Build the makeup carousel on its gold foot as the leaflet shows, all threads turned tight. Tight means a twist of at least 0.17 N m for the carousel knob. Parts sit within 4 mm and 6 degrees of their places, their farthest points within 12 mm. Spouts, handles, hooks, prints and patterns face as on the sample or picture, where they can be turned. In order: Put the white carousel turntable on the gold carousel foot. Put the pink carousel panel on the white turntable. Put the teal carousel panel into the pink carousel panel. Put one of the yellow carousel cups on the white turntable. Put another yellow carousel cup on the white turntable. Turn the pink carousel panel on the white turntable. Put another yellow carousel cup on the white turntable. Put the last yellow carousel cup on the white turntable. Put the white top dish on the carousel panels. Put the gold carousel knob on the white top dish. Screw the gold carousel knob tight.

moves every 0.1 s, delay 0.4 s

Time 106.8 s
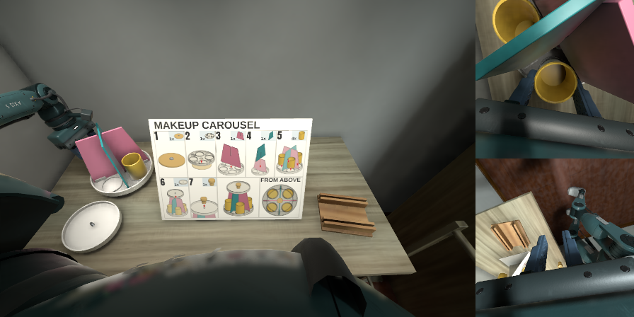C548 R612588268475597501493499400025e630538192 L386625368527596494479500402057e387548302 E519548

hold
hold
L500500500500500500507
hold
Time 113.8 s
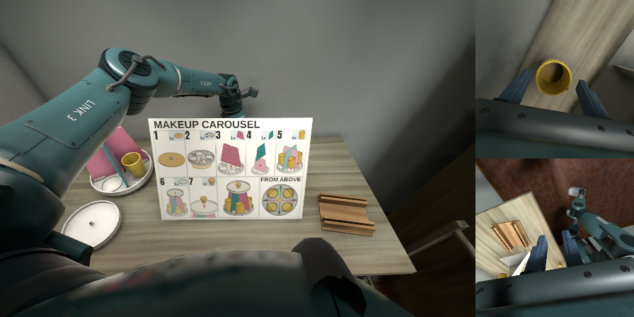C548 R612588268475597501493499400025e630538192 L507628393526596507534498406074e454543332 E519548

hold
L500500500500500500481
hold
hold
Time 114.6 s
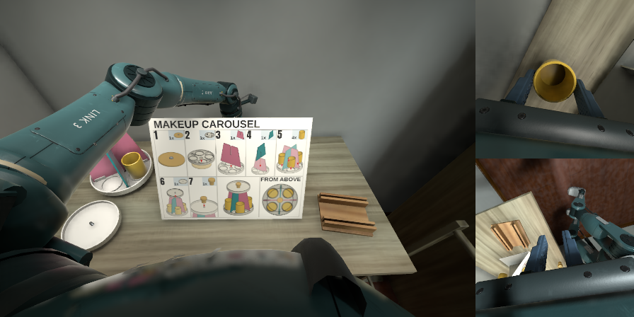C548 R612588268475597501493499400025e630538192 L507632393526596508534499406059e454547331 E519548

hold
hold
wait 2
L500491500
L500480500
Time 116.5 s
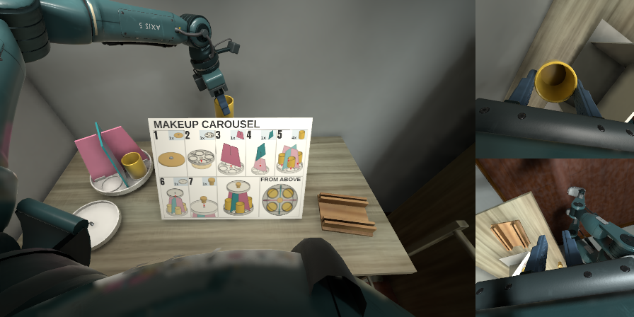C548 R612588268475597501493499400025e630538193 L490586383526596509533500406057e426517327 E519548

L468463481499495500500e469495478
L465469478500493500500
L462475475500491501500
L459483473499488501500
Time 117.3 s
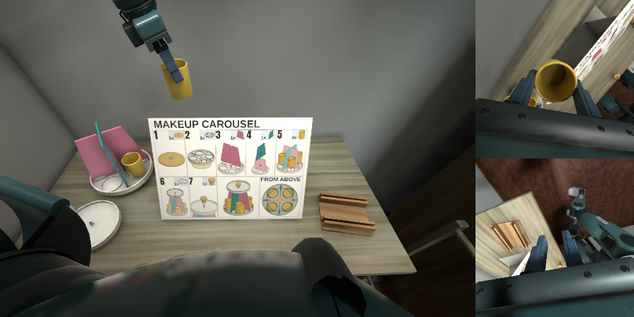C548 R612588268474597501493499400025e630538193 L463553367524596513545501411057e399509308 E519548

L460515473499482500500
L460520474499481500500
L461523475499481501500
L461527476499482501500
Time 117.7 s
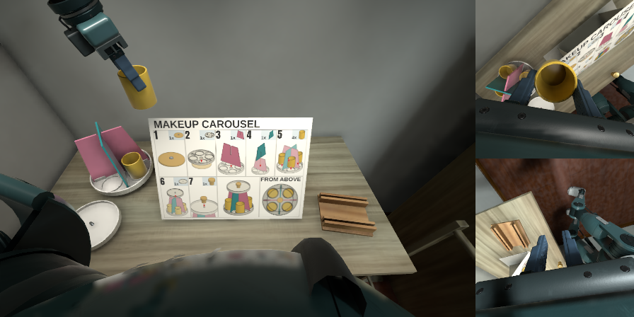C548 R612588268475597501493499400025e630538193 L444553354520596519566500425057e383520294 E519548

L461531479499483500500e494541462
L462535483499484500500
L464539486499485501500e499525461
L468541491500487501500e500518463
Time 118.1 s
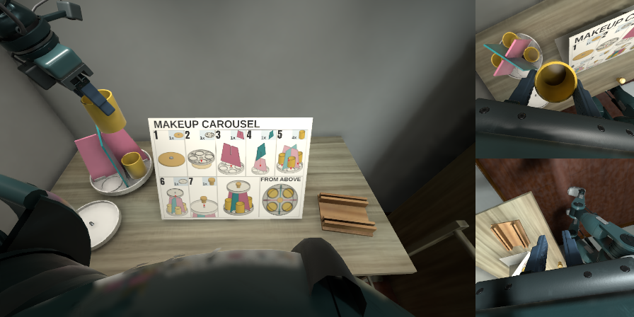C548 R612588268475597501493499400025e630538192 L426562343515596523584500446057e375540281 E519548

L470543496500490500500e502515468
L474545501500492500500e503512476
L477549505500494500500e503508483
L481549509500496500500e502505493
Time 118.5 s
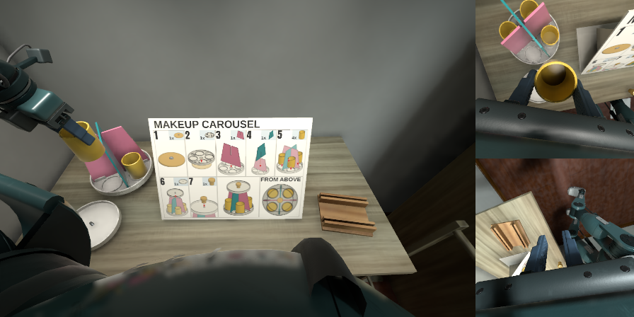C548 R612588268475597501493499400025e630538192 L410578336509596525595500468057e373556264 E519548

L484548512500497500500e501503501
L489545516e499497509
L493542517500500501500e496486517
L496532515e494478519
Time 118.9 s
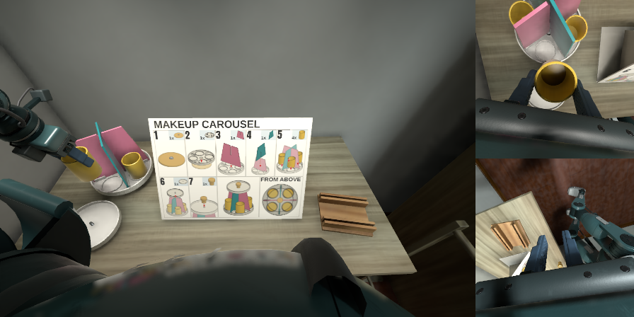C548 R612588268475597501493499400025e630538193 L399598337506596526598500478057e374561253 E519548

L499521512e495479518
L501510507
hold
hold
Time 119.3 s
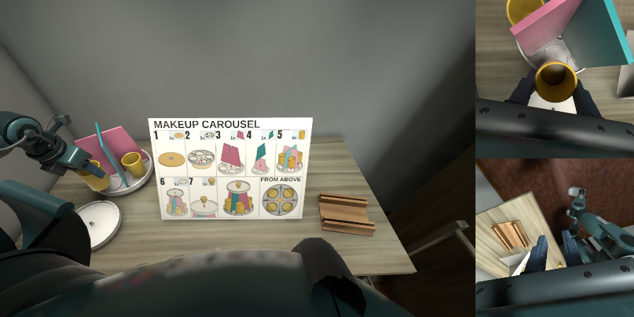C548 R612588268475597501493499400025e630538192 L394617344505597526598500480057e374559256 E519548

hold
hold
hold
L502501503
L503503507e499490511
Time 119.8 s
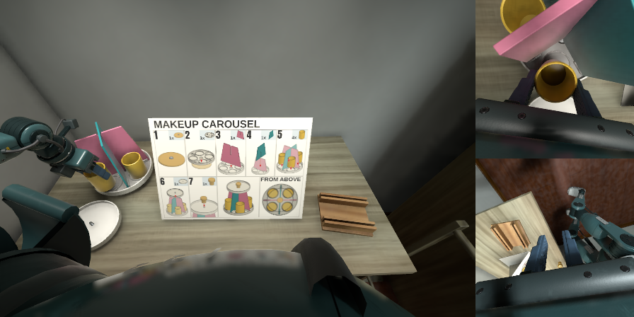C548 R612588268475597501493499400025e630538193 L394621347505596526598500480057e372554261 E519548

L503505508e499488513
L503506506e500490513
L502508504e500492510
L500509501e500493507
Le500497503
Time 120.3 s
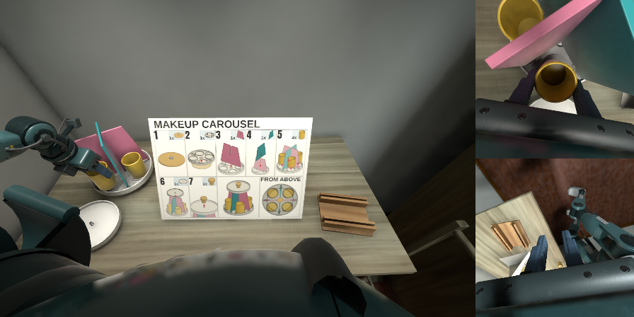C548 R612588268475597501493499400025e630538192 L396622349505596526598500480057e372552263 E519548

L500501500
hold
hold
L500501500500499500507
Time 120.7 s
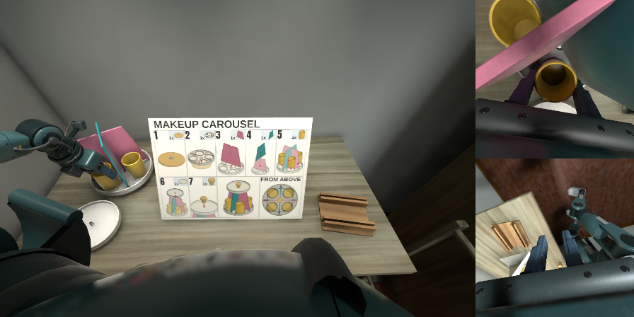C548 R612588268475597501493499400025e630538192 L396626350505596526598500480057e372548268 E519548

hold
hold
hold
L499496497
L498490491e498500486
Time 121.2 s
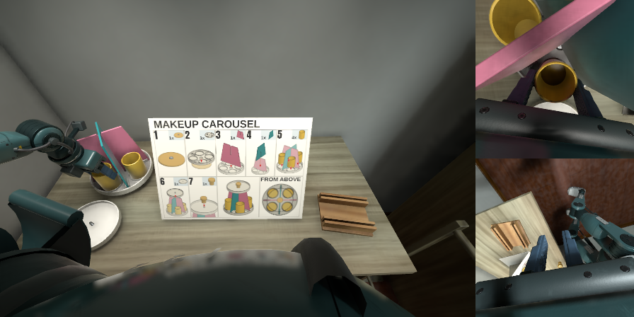C548 R612588268475597501493499400025e630538193 L396626350505596526598500481064e372548268 E519548

L497484481500499500500e497498477
L496479470500496500500e497498464
L497480465500492500460
L499487466500488500500
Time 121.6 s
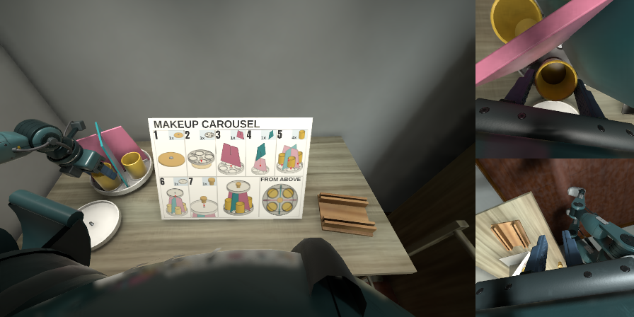C548 R612588268475597501493499400025e630538192 L396624349505596526598500481064e372548267 E519548

L501496471500485500500
L501502479500484499500e503504479
L501506485499483499500e503507489
L502508487499482500500
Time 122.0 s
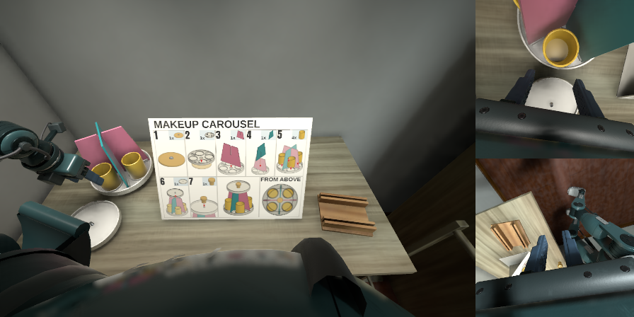C548 R612588268475597501493499400025e630538193 L394616336503596527599501489059e371548253 E519548

L502508488500482500500
L502508488500482500500
L501509489499482500500
L501509490499482500500e501505499
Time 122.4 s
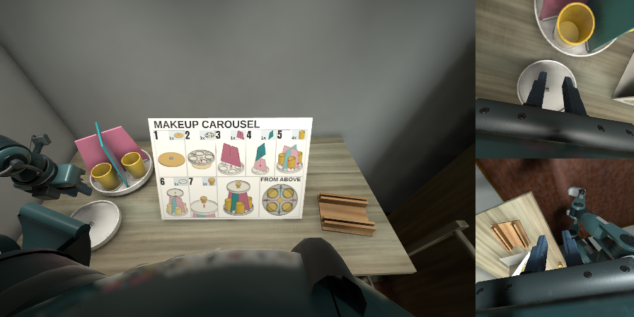C548 R612588268475597501493499400025e630538193 L395618327496596527599500514024e372550243 E519548

L500509492500482500500e502508499
L500509493500482500500
L500510494500482500500
L499510495500482500500e498496509
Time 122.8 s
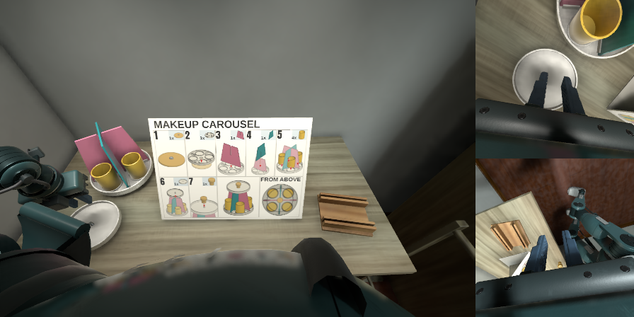C548 R612588268475597501493499400025e630538193 L395621322489596525592500540024e373551241 E519548

L498510495500482500500e496490512
L498510494500482500500e496489513
L499509494499482500500e496491513
L499509494499482500500e497492514
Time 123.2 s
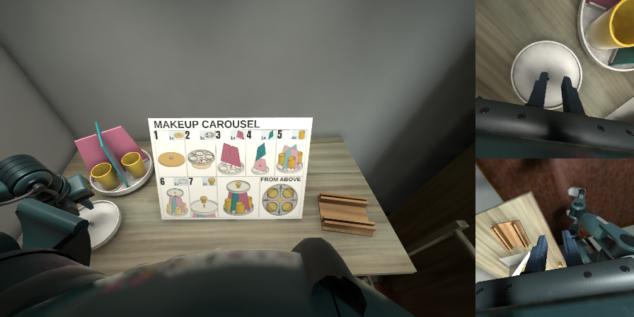C548 R612588268475597501493499400025e630538193 L395626320483596521577500564024e373554241 E519548

L499508494500485500500e498491513
L499505496500489500500e498492509
L500503498500493500500e499496507
L500501499
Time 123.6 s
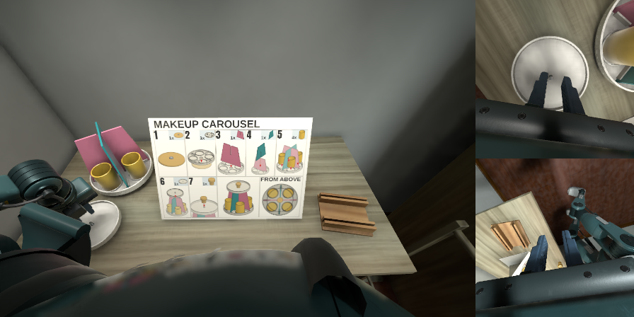C548 R612588268475597501493499400025e630538193 L395630317478596516557500582024e372550247 E519548

hold
L500500500
hold
L500504501
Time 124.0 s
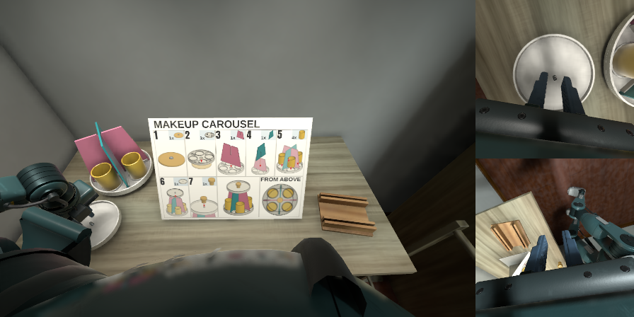C548 R612588268475597501493499400025e630537192 L394632316476596512545500590024e371547251 E519548

L501512502e499493516
L501516502e499489523
L500516501e500492520
L500511500e500495513
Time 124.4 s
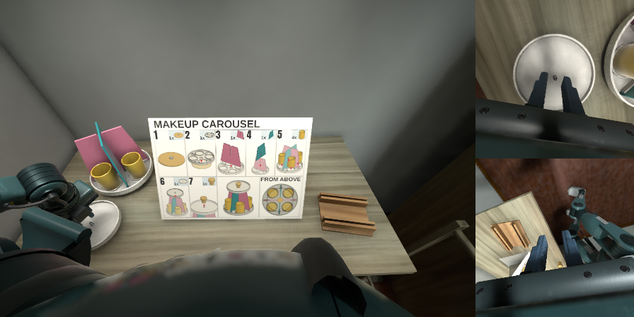C548 R612588268475597501493499400025e630538192 L394632316476596512545499589024e371547251 E519548

hold
L500501500
hold
L500500500500500501476
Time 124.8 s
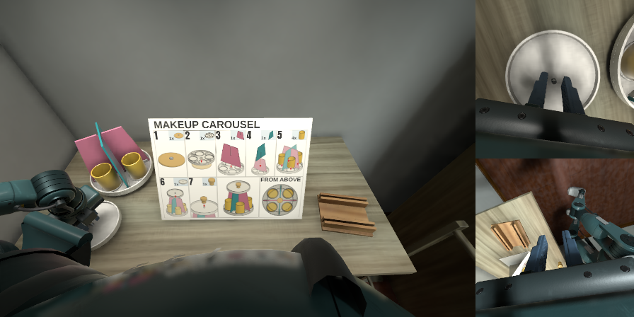C548 R612588268475597501493499400025e630538192 L395639316476596512545500589024e371544259 E519548

hold
L500500500
Le500497503
hold
hold
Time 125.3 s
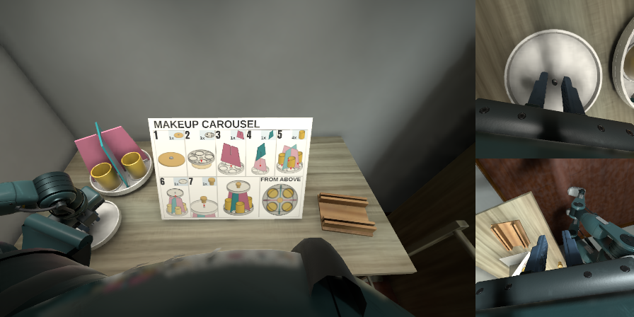C548 R612588268475597501493499400025e630538193 L395639316476596513545500589022e371543260 E519548

hold
hold
L499491499500501499500e499496492
L499480498500502499500e498492483
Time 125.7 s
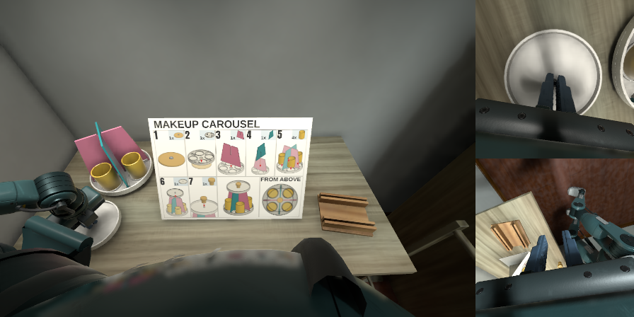C548 R612588268475597501493499400025e630538192 L395639317476596513545500589006e371542261 E519548

L498469495501505498500e498486472
L498461491502509496500e500484460
Re500500500 L497458488502514494500e504484449
L497458488501516493500e508485448
Re500501500 L497459494501517492500e509488460
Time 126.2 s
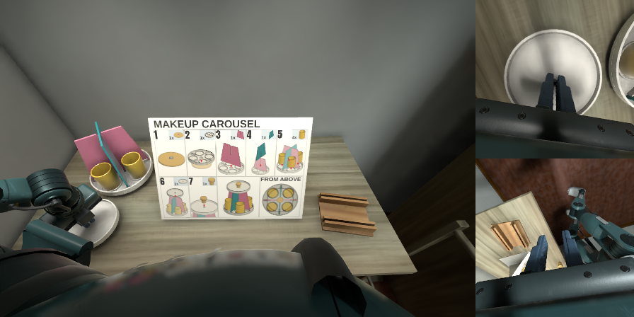C548 R612588268475597501493499400025e630538192 L395635316477596513546499589006e371541258 E519548

L498461503501517492500e507490474
L499465513500517492500e502495492
L500467521500517492500e498501507
L503468528499518491500e494505518
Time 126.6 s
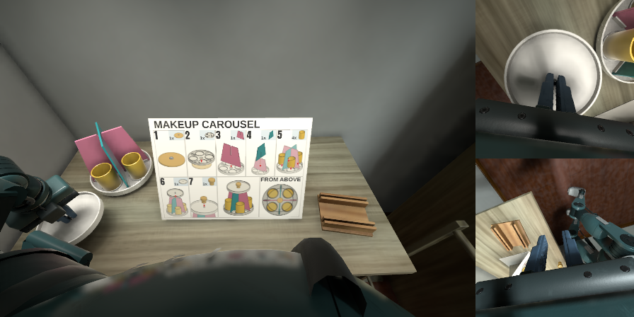C548 R612588268475597501493499400025e630538193 L393618311488598518561493579006e372534238 E519548

L504470531499517491500e493507528
Re500502500 L504473533499517492500e493507535
L504474535498517492500e494507540
L504473536497517492500
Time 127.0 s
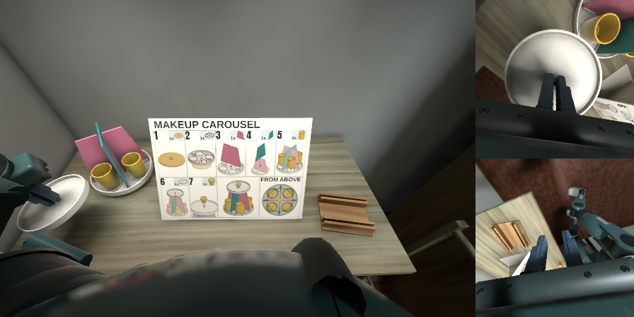C548 R612588268475597501493499400025e630538193 L393602316505598520578484560006e374532233 E519548

L503474536497516492500
L503474535497516493500
L503473535496517493500
L503474535495516493500
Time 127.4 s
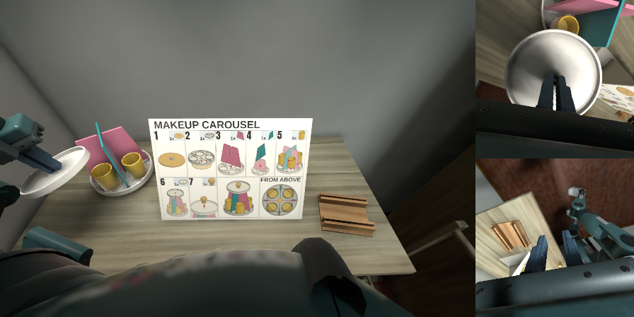C548 R612588268475597501493499400025e630538193 L395589330522597513589474539006e371535248 E519548

L503475533495515493500
L502480526496512495500
L501486518498508497500
L500493509499503499500
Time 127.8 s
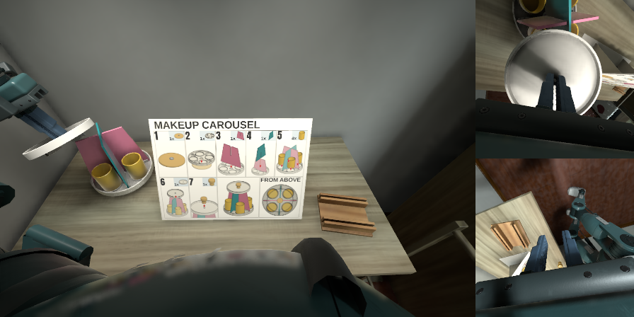C548 R612588268475597501493499400025e630538193 L397578345535594501592465517006e372536270 E519548

hold
hold
L499500499500500500500
hold
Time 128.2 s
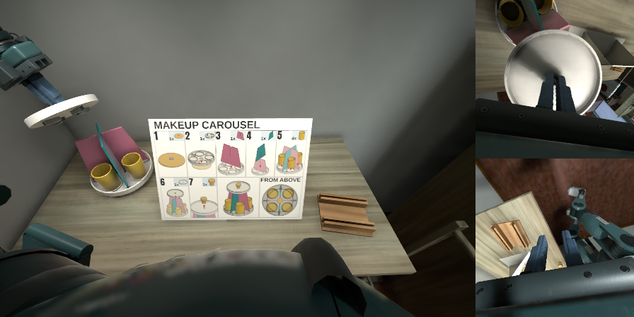C548 R612588268475597501493499400025e630538192 L398569356542590487591458502006e378536289 E519548

L500500500
L500501501502497502500
L500503503503495503500
L499505504505491505500
L499506506506488508500
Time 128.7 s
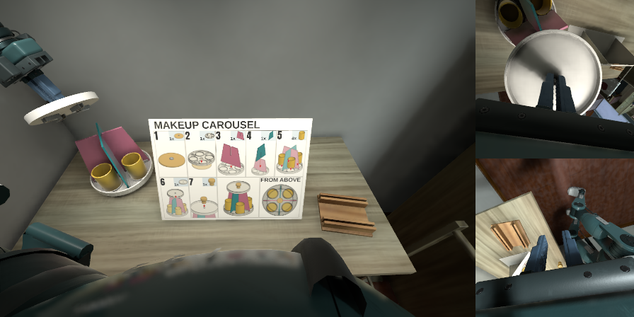C548 R612588268475597501493499400025e630538192 L398569357542590487591458502006e379535290 E519548

L498506506506487509500
L499507507506486509500
L499508506506485510500
L500507505505485510500
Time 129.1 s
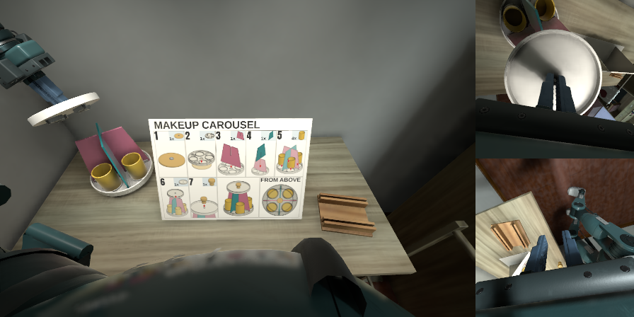C548 R612588268475597501493499400025e630538192 L398570358539592494592462508006e378536287 E519548

L501506503505486510500
L501506503504486510500
L501507503503485510500
L502507503503485510500
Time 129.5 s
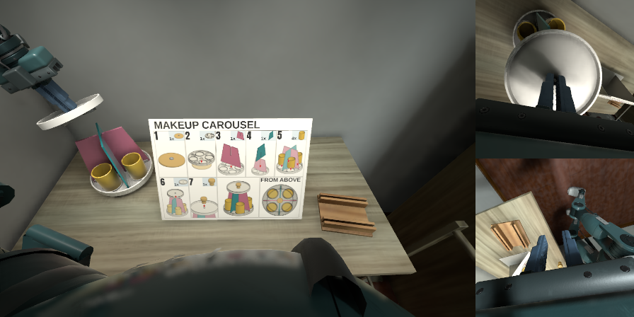C548 R612588268475597501493499400025e630538192 L397574361524597510593474525006e375536282 E519548

L504509503502486511500
L505512504501486510500
L506516504501488508500
L505518503501491506500
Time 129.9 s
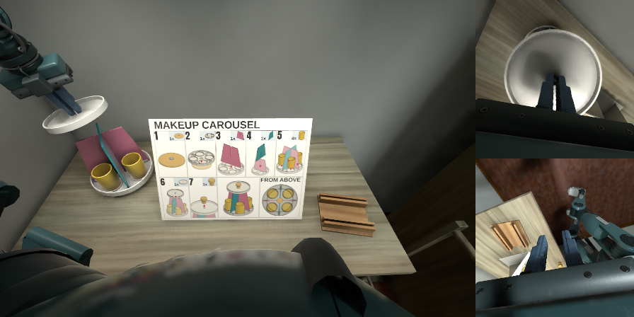C548 R612588268475597501493499400025e630538193 L397577363506598519589486544006e375536280 E519548

L503520502500494504500
L502519501
L501512500
hold
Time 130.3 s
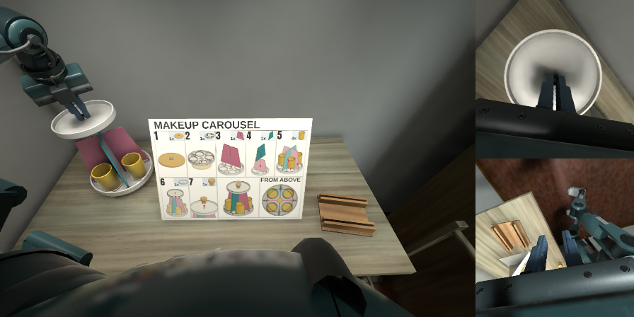C548 R612588268475597501493499400025e630538192 L399582364488597521579497561006e376536284 E519548

hold
L500499500
hold
L500502501500499500500
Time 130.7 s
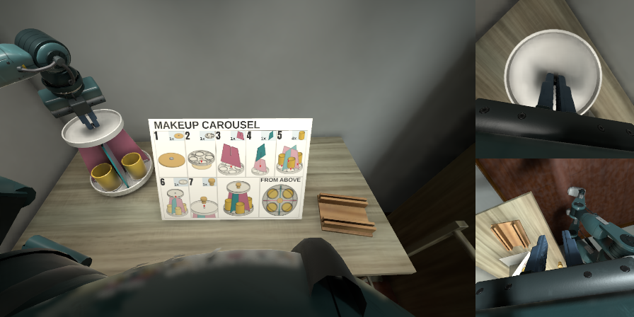C548 R612588268475597501493499400025e630538192 L400590365483597520576500565006e377537286 E519548

L500505501
L500507500501500501500
L500506500
L500503500500500500500
L500501500
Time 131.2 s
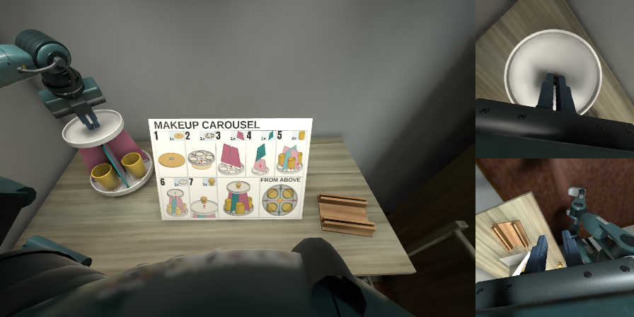C548 R612588268475597501493499400025e630538192 L400590365483597520575499566006e377537286 E519548

hold
hold
L500504499
L500507499
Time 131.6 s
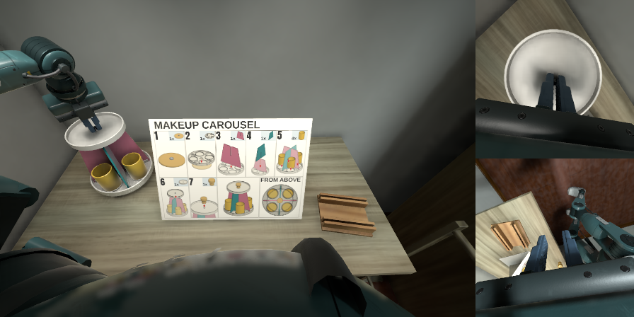C548 R612588268475597501493499400025e630538193 L400592365483596521575499566006e377537286 E519548

L500509500
L500509500
L500508500
hold
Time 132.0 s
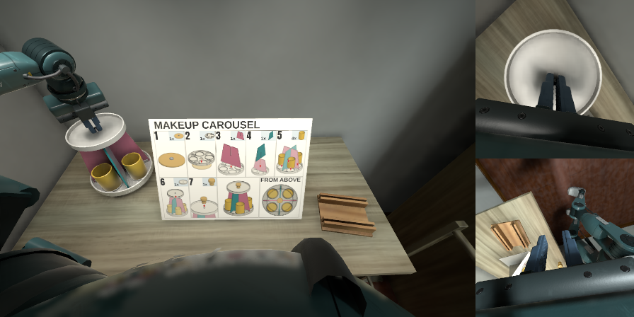C548 R612588268475597501493499400025e630538193 L400593365483596521575500566006e377537286 E519548

L500504500
L500501500
L500500500
hold
hold
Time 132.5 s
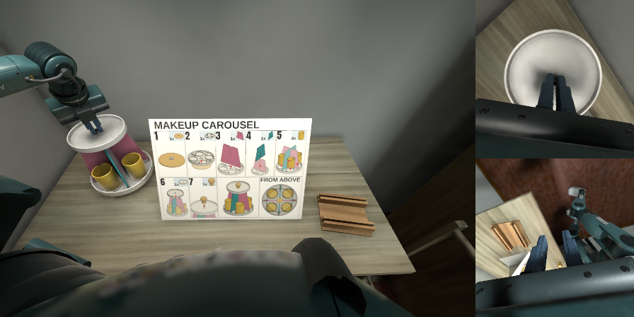C548 R612588269475597501493499400025e630538193 L400594366483596521575499566006e377537286 E519548

L500500500500500500518
hold
hold
hold
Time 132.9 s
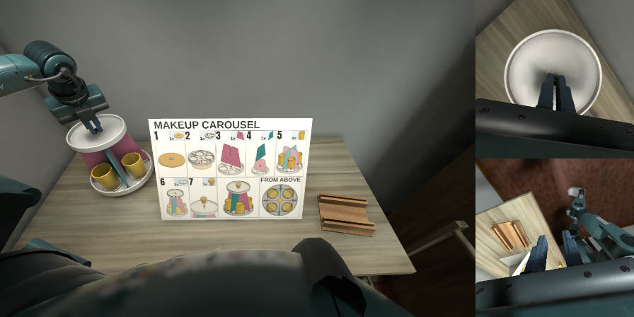C548 R612588268475597501493499400025e630538193 L400594365483596521575499566006e377537286 E519548

L500495500
L501486499
L504481496
L509481492499500500500
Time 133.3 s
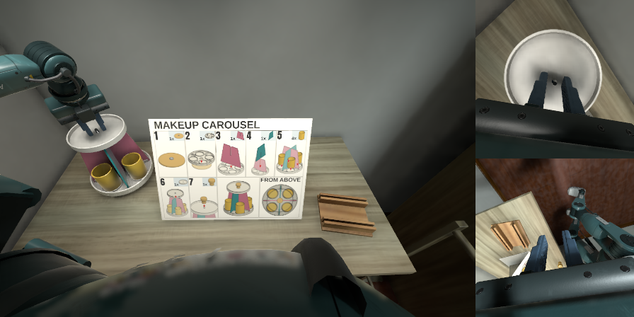C548 R612588268475597501493499400025e630538193 L400594365483596521575499566024e377537286 E519548

L519487484498500499500
L529496475498501498500
L536502470498501498526
L540506467498501498500
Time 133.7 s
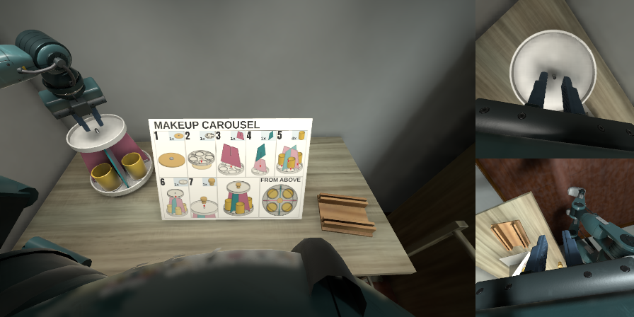C548 R612588268475597501493499400025e630538193 L401588364483596521575499566024e377537285 E519548

L542509466497501498500
L541511466497501498500
L542514467497501498500
L542517469497501498500
